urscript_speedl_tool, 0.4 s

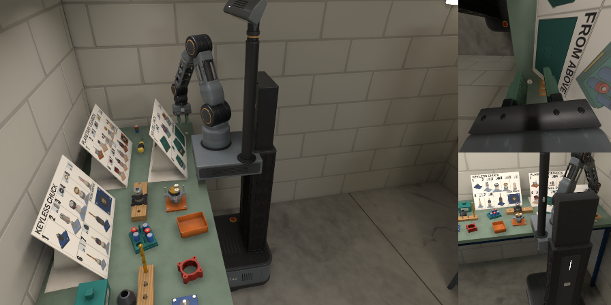R -254 781 1555, 5 99 -14, -92 0 -38, 32. Base. Camera 915, 1 54 84, 100 -1 0

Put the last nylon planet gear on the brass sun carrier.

speedl(in_tool([-0.178, -0.068, 0.114, -0.02, -0.24, 0.33]), a=5)
rq_move(169)
set_base([0.000, 0.000, 0.000])
